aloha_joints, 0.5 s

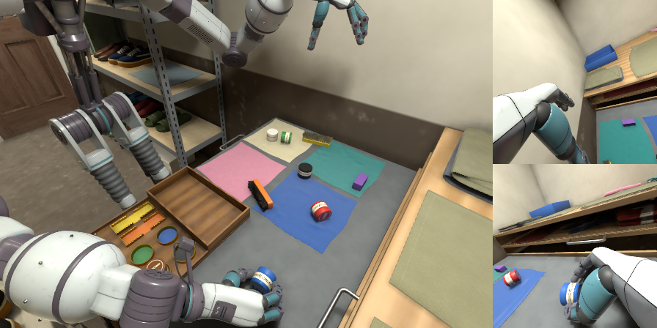R joints 26 31 -20 87 69 -38 17, 702 -185 37, 5 74 -67, 100 -7 0, 47, tips 21 23 153, 30 89 155, 5 91 155. L joints 36 44 5 126 32 -96 29, 634 427 420, 17 4 -98, -96 -22 -18, 119, tips 21 14 152, 30 -130 154, 6 -130 154. Torso joints 526. Base. Camera 804 -412 606, -39 66 -64, 87 50 -2
[0.624, 0.772, 0.087, 2.191, 0.563, -1.682, 0.505, 1.00, 0.021, 0.014, 0.152, 0.030, -0.130, 0.154, 0.006, -0.130, 0.154, 0.459, 0.547, -0.341, 1.517, 1.209, -0.671, 0.298, 0.39, 0.021, 0.023, 0.153, 0.030, 0.089, 0.155, 0.005, 0.091, 0.155, 0.526, 0.000, 0.000, 0.000]

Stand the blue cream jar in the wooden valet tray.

[0.624, 0.773, 0.087, 2.191, 0.563, -1.682, 0.505, 1.00, 0.021, 0.014, 0.152, 0.030, -0.130, 0.154, 0.006, -0.130, 0.154, 0.459, 0.547, -0.341, 1.517, 1.209, -0.671, 0.298, 0.56, 0.021, 0.014, 0.153, 0.030, 0.100, 0.155, 0.005, 0.102, 0.155, 0.526, 0.000, 0.000, 0.000]
